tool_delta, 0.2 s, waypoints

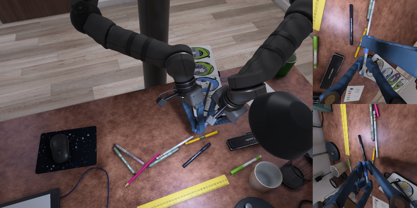R 136 684 382, 29 86 -41, -49 50 71, 11. L 191 679 417, -12 97 20, -55 -24 80, 8. Camera 772, -1 82 58, 100 1 0

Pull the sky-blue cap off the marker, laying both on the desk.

R517500500500500500489 L488500500500500500496
